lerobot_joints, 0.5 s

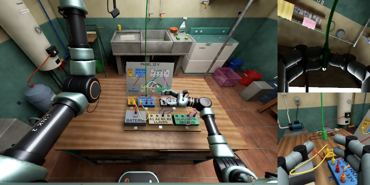R joints 12 22 84 107 -74 7, 552 -157 245, 31 95 -4, 95 -31 0, 32, tips 0 -25 146, 12 24 146, -12 24 146. L joints 75 -6 79 73 -89 -96, 597 -38 728, 17 -98 -9, 92 19 -34, 8, tips 0 15 129, 12 -10 130, -12 -10 130. Torso joints 837. Base. Head 0 48. Camera 134 -1 747, 67 0 -74, 0 -100 0
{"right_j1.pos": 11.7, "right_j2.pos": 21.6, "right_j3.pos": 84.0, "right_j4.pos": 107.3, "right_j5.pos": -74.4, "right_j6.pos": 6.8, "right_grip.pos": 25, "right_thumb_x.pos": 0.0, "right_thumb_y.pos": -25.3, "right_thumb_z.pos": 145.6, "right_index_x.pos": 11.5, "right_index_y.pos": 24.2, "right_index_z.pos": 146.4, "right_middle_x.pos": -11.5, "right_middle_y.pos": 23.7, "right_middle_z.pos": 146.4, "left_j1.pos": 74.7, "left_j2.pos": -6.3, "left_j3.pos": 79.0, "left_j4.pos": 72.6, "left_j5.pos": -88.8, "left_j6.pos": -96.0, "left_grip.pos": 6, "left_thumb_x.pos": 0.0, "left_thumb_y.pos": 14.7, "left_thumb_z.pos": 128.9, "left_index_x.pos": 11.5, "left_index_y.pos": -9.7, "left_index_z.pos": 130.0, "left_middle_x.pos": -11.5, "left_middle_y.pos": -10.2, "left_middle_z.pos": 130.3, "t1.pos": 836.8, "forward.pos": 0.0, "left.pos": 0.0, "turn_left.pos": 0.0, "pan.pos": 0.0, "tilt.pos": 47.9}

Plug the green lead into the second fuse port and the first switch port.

{"right_j1.pos": 11.7, "right_j2.pos": 21.6, "right_j3.pos": 84.0, "right_j4.pos": 107.3, "right_j5.pos": -74.4, "right_j6.pos": 6.8, "right_grip.pos": 25, "right_thumb_x.pos": 0.0, "right_thumb_y.pos": -24.9, "right_thumb_z.pos": 145.6, "right_index_x.pos": 11.5, "right_index_y.pos": 23.8, "right_index_z.pos": 146.3, "right_middle_x.pos": -11.5, "right_middle_y.pos": 23.5, "right_middle_z.pos": 146.4, "left_j1.pos": 74.7, "left_j2.pos": -6.3, "left_j3.pos": 79.0, "left_j4.pos": 72.6, "left_j5.pos": -88.8, "left_j6.pos": -96.0, "left_grip.pos": 0, "left_thumb_x.pos": 0.0, "left_thumb_y.pos": 1.3, "left_thumb_z.pos": 120.8, "left_index_x.pos": 11.5, "left_index_y.pos": 0.6, "left_index_z.pos": 123.9, "left_middle_x.pos": -11.5, "left_middle_y.pos": 0.3, "left_middle_z.pos": 123.9, "t1.pos": 836.8, "forward.pos": 0.1, "left.pos": 0.1, "turn_left.pos": 0.0, "pan.pos": 0.0, "tilt.pos": 47.9}
